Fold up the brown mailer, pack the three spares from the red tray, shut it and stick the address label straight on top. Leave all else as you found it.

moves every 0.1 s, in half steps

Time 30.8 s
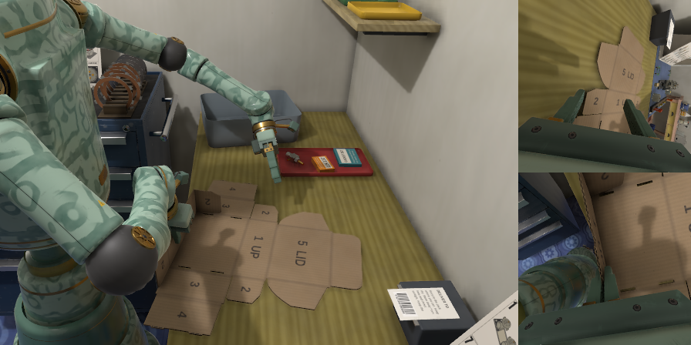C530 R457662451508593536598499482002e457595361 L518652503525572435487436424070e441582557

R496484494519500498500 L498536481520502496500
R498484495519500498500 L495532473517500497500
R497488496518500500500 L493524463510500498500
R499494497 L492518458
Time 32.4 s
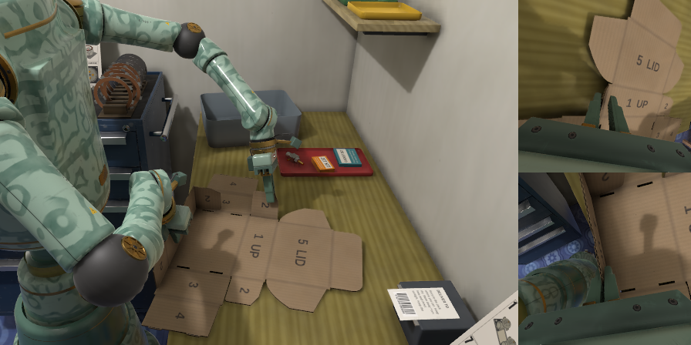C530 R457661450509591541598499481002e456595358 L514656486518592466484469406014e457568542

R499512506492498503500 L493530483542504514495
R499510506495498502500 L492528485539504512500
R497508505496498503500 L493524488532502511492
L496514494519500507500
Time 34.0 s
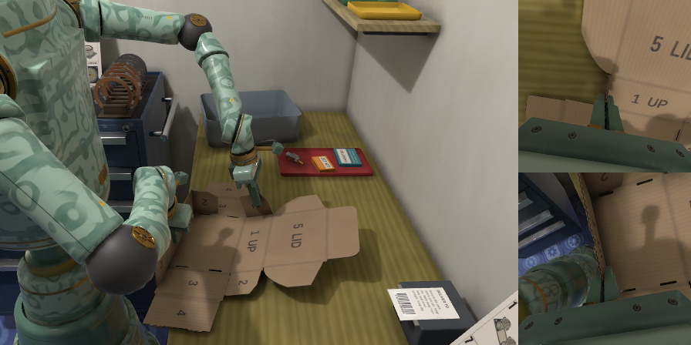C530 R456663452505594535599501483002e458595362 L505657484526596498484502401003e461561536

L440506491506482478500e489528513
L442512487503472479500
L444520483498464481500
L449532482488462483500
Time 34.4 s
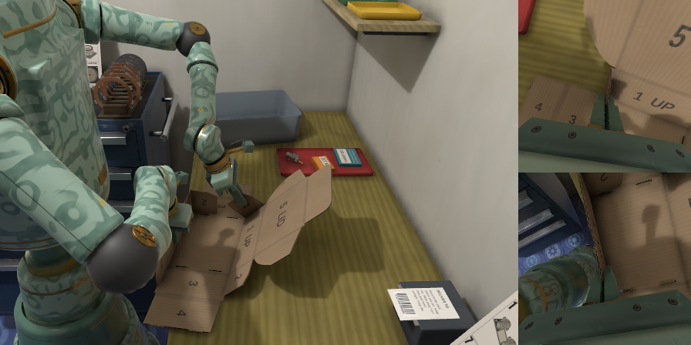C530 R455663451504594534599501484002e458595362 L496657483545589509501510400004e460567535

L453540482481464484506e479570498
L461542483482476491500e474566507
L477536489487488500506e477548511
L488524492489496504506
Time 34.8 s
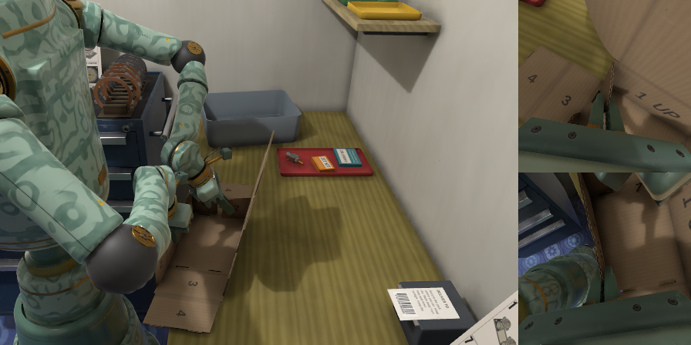C530 R456663451505594534599501483002e458595362 L488663481553584515523502403005e456579535

hold
L497508496496500505506
L497508496496502505506
L497506496496502503506
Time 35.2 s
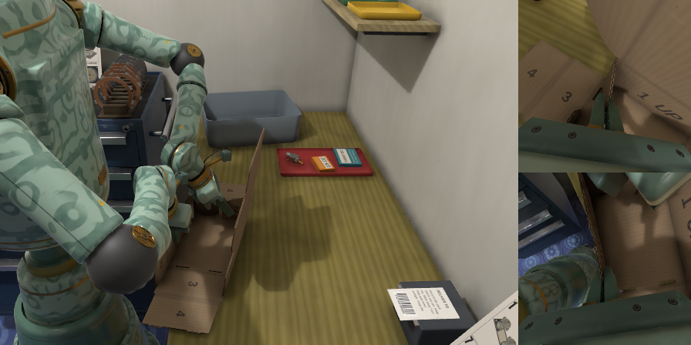C530 R456663451505594534598501483002e458595363 L488663481553584514524501403004e456580535

hold
L498506495494500504506
hold
hold
L495510502495514502508
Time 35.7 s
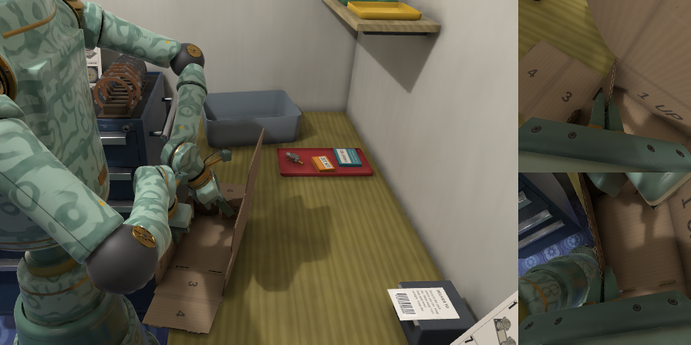C530 R456663451505594534598501482002e458595362 L488663481553584514524501403004e456580535

L493516505495526502500
L493524510496528503500
L494530508498524504500
L496532505500516504500
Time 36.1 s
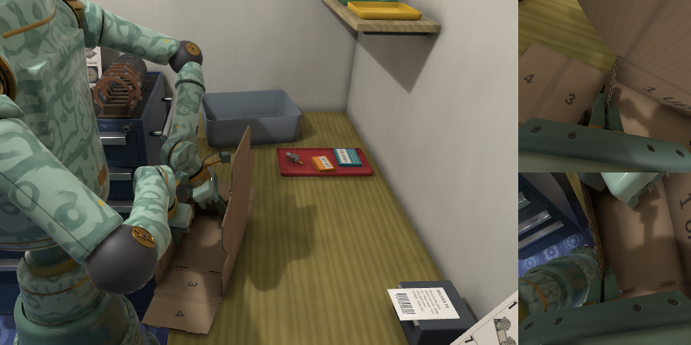C530 R456663451506594534598500482002e458595362 L486667483554584504507501400003e454579540

L498526504503508504500
L499518502
L501516503500502500500
L504512502500502496500
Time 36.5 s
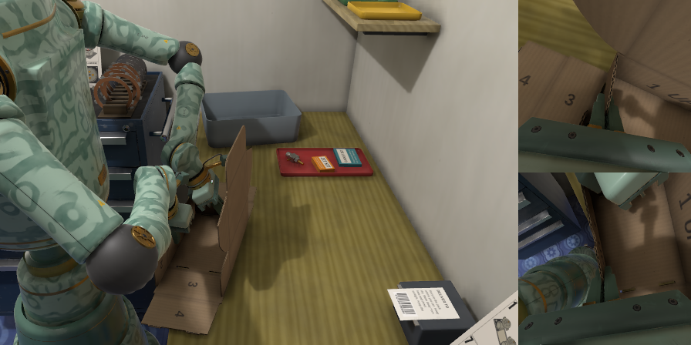C530 R456663451506594534598501482002e458595362 L486668483553585503504501400003e454580540

L505510503501502489500
hold
L504510502
L504510502
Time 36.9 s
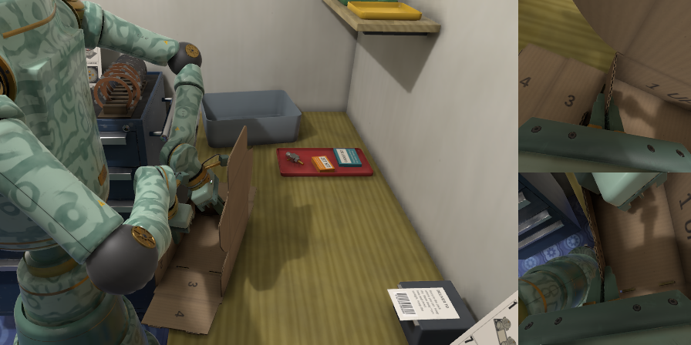C530 R456663451506594534598500482002e458595362 L486668483555583504503502400004e453580540

L504510502498500495500
R503502499499500497513
R500482491 L504514502
R499454479500502500500 L503516504
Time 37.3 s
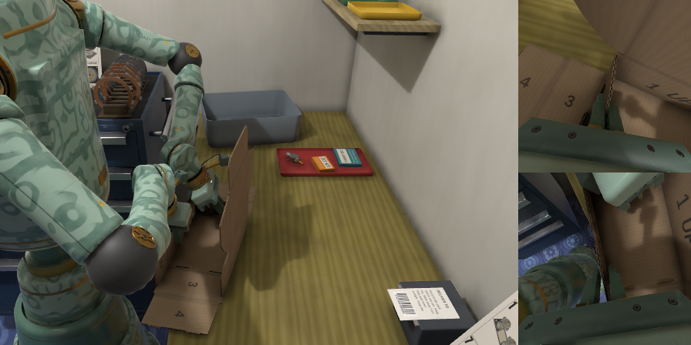C530 R456660450507594534598500482015e458595362 L487668483556583504503502400003e453581540

R496428467500510504500
R491422455498520508495e508456457
R482446446497542514500e494470453 L504514502499500493500
R475476441497562521500 L505512503499500488500
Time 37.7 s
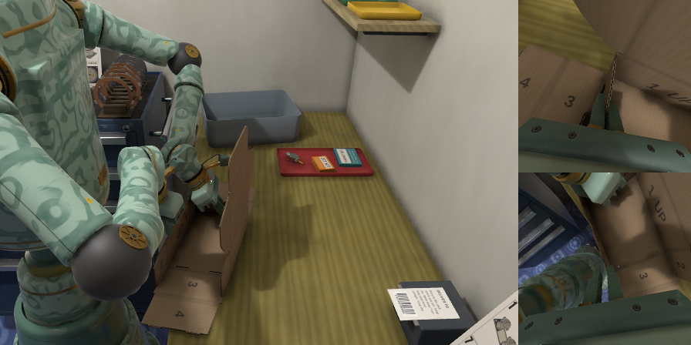C530 R453648440507595532592507460010e458587353 L487668483556582504503503400004e453581540

R472496439497572525500 L507510504498500486500
R472498439498574526500 L507510504498500486500
R471498441498574526500 L505510503497500487500
R472502444497574525490
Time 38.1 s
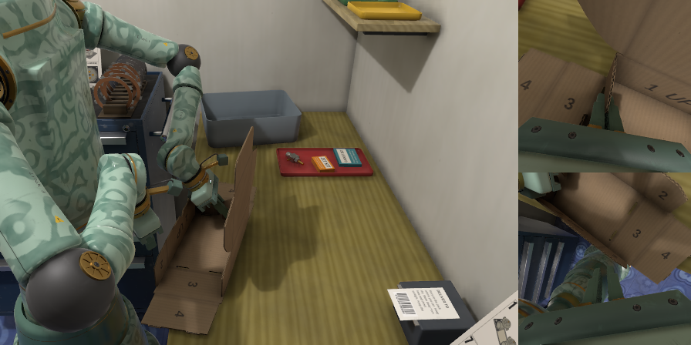C530 R447647429506596528562519424010e450587342 L488667483560580504504503400003e452582540

R478526454497574523500
R488550470500574522500
R507560504501574521500
R529556532502568519500
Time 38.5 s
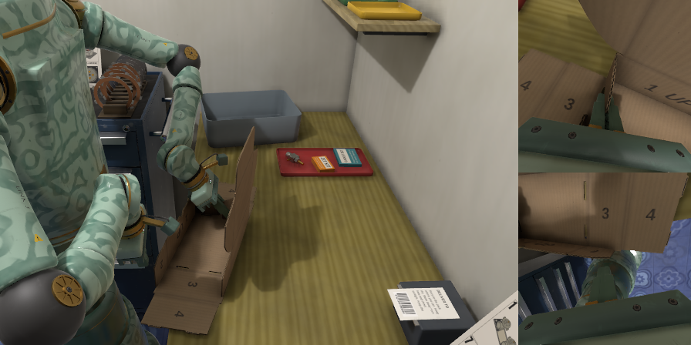C530 R445655423505597525511525404000e442592338 L488667483561579504504502400003e452582540

R554538526502552514500e513516529
R569520505503532508500
R576510508505514503500
R574510527507504499500
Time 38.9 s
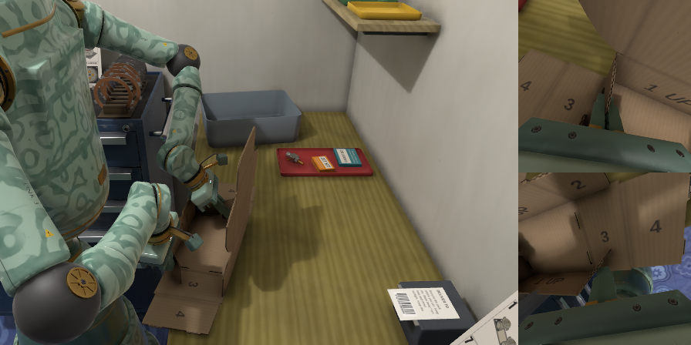C530 R459661428505596527483528405000e445593342 L488667483561579504504503400003e452582540

R559510551510500498500
R540510569513500497500
R513506578513500497500
R490502575511500496500
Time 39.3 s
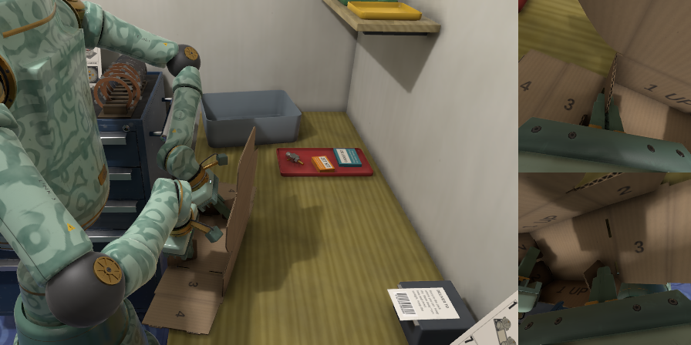C530 R466663439506594534483534408000e449597351 L488667483561579504504503400003e452582540

R475500561
R470498543503500499500
R478498523
L499514502498500495500
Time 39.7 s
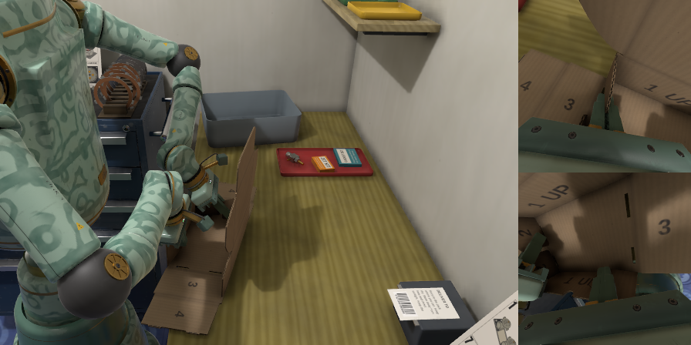C530 R461663449507593536483537409000e449601358 L488667483561579504504502400003e452582540

R499500502
hold
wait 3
R517496479 L499514502498500495490
R534490454501500498500
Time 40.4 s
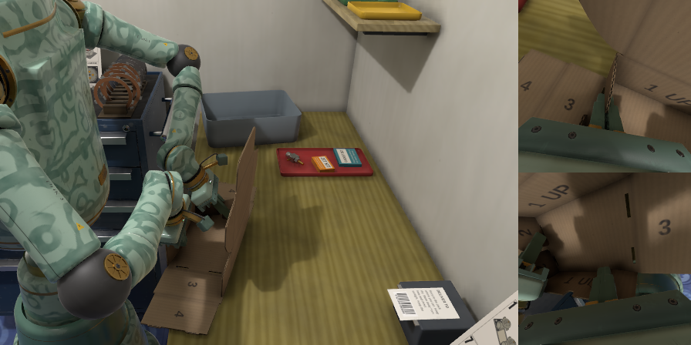C530 R462663448507593536483537409000e449601357 L488667483561579504504502400002e452582540

R533484425507500490500
R524482405514500480500
R523490398524496469500e428452382
R529500401531492460500e416448390
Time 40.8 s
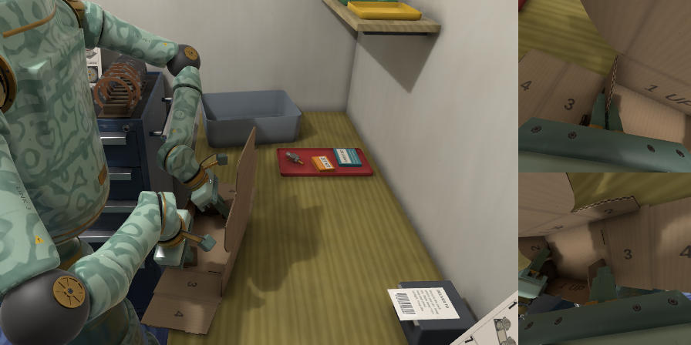C530 R468660430518587545489547413000e440593337 L488667483561579504504502400002e452582540

R534504403535490455500e414448407
R540506408535490455500
R562508424527490460500
R585510446517490466500
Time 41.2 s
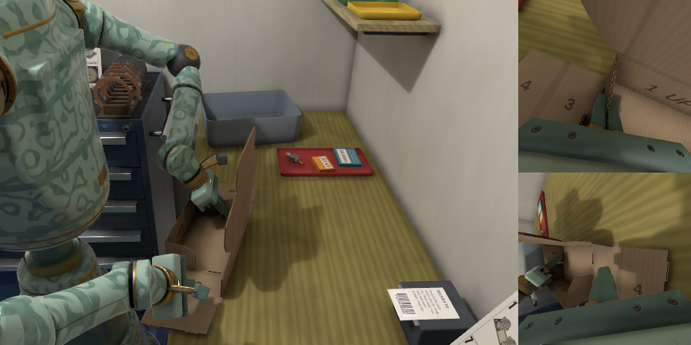C530 R477661411539566565514565425000e426584323 L488667483561579504504502400002e452582540

R594510486511494474500
R582510524507496481500
R540508555
R497504570
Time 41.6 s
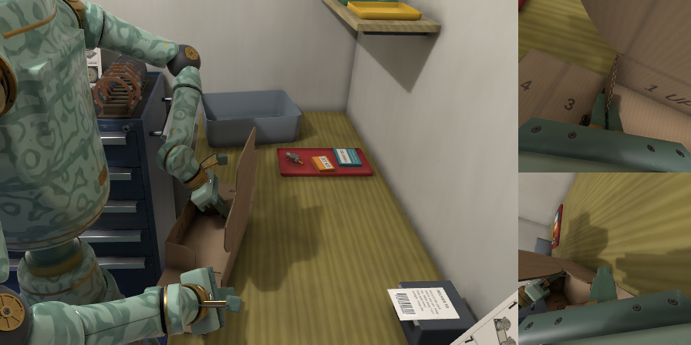C530 R492663413545556569526566430000e432589329 L488667483561579504504502400002e452582540

R456502558496506503500
R436496540489508508500
R440494546480514514500e472534515 L499516497498502495500
R456490558471518519500
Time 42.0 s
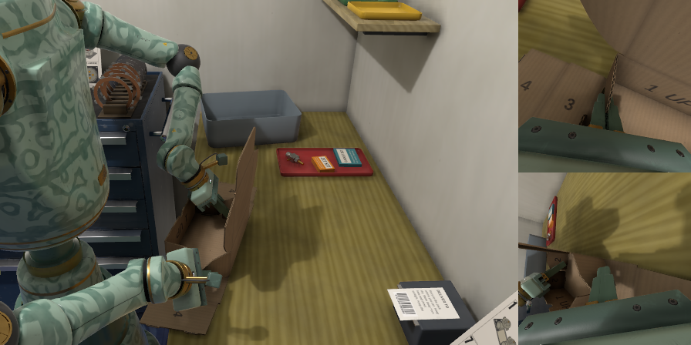C530 R482663423545564562519561423000e425597332 L488667483561579504503502400002e452582540

R474490567468520520500
R492492572468518520500
R514496571470514516500
R532496567473510509500
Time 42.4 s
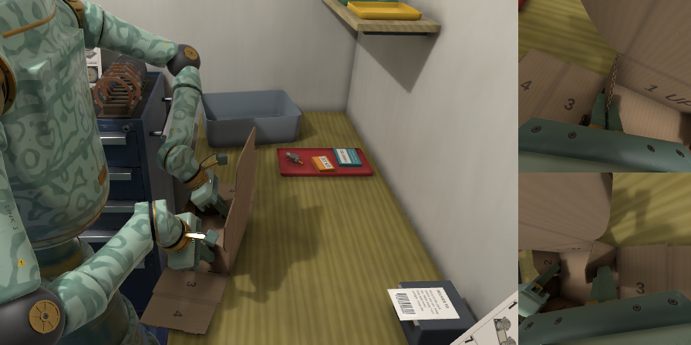C530 R479662435542580543503546411000e432607347 L488667483561579504503502400002e452582540

R541496549482506505500
R540498531
R529500514
hold
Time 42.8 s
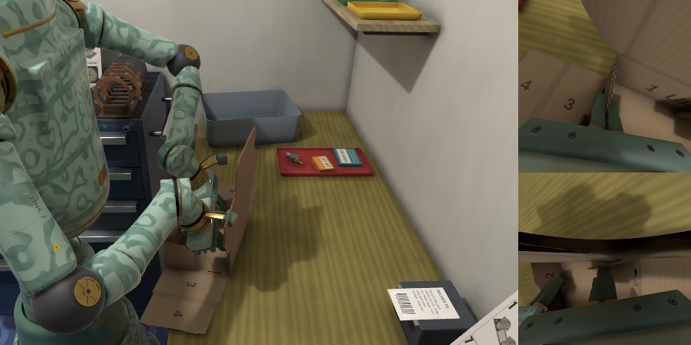C530 R487661444541585533498537407000e439610359 L488667483561579504503502400002e452582540

hold
hold
hold
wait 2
R496498498
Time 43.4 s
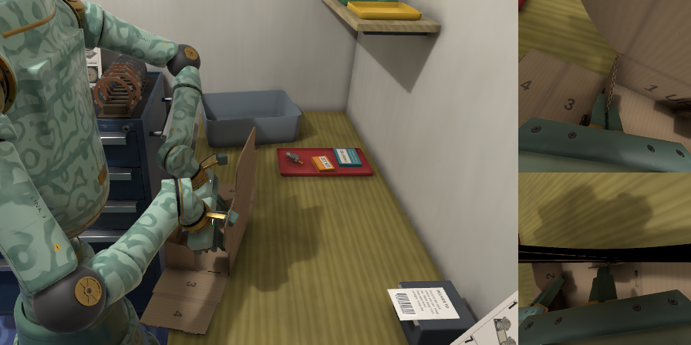C530 R487661444541585533498537407000e439610359 L488667483561579504503502400002e452582540

R478492487503500508500e497492479
R458484468507500512500e490482453
R453472441511496510500
R455466420513494504500
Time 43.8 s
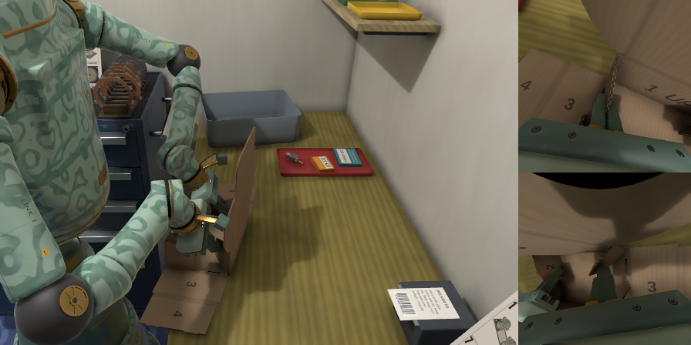C530 R480658438536586537497541409000e436606349 L488667483561579504503502400002e452582540

R455474406513496504500
R453488401510498507500
R447504403510496507500
R444516406512496503500
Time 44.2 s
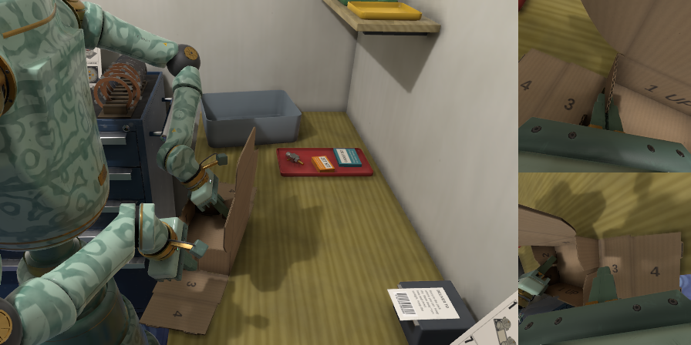C530 R470655418532583545497548412000e425593328 L488667483561579504503502400002e452582540

R441522407514496503500
R442524409515496501500
R442526409516496499500
R442526414516494499500
